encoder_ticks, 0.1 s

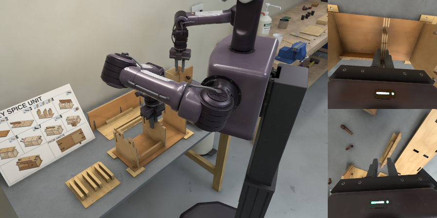R joints 122 75 -125 101 -84 7 13, 435 -429 209, 0 0 -100, -98 -18 0, 24. L joints 102 3 -119 98 -61 8 -16, 401 -31 112, 0 0 -100, -34 -94 0, 9. Torso joints 830. Base. Camera -54 784 901, 35 -72 -60, -90 -43 -1
3436,2901,621,3194,1093,2124,2200,24,3207,2080,697,3164,1360,2137,1869,9,830,0,0,2048

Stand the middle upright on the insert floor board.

3436,2901,621,3194,1093,2124,2199,24,3206,2075,699,3160,1358,2138,1871,0,830,0,0,2048
